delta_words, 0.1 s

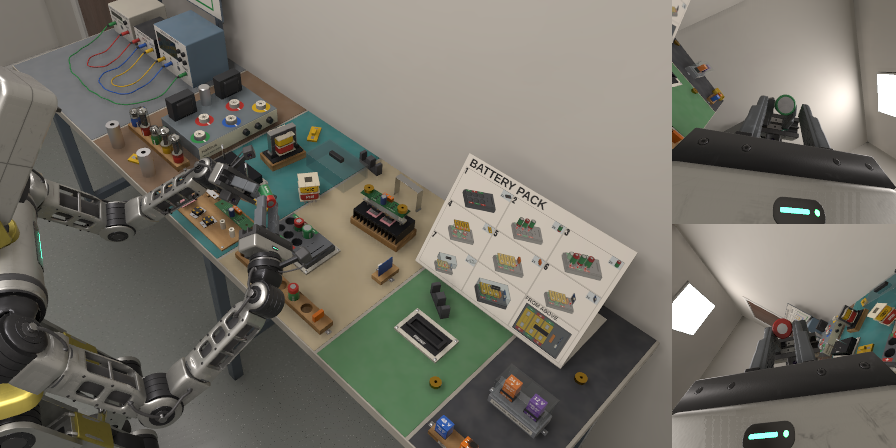R -137 901 937, -2 -29 96, 59 77 24, 24. L -151 901 973, 67 -32 -67, -60 -76 -24, 44. Base. Camera 1186, 0 71 70, 100 -1 0

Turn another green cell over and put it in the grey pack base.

R right 0 tipaway 0 close 24 L right 0 close 39
